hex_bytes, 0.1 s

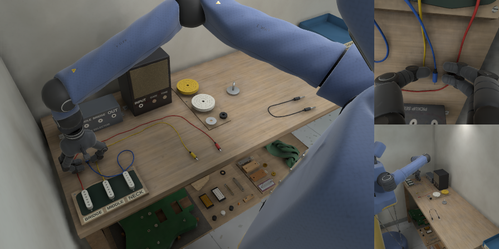R -361 816 612, -7 99 10, -86 0 -52, 24, tips 0 -24 159, 15 22 160, -15 22 160. Base. Camera 821, 0 71 70, 100 0 0

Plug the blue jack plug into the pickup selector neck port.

8047F5814800800800D79800800800800800800800800800800800800
